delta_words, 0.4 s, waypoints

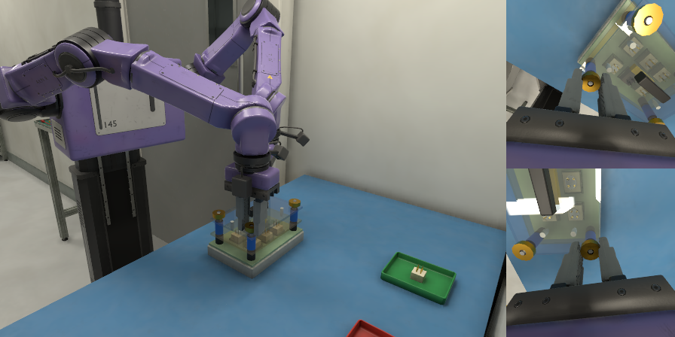R 1 345 608, 0 100 0, 86 0 -51, 26. L 31 345 787, -1 100 0, -21 0 -98, 26. Base. Camera 457, 0 35 94, 100 -1 0

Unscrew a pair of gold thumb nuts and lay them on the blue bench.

R right 0 ccw 49 close 26 L left 1 away 1 ccw 49 close 26 B500500500
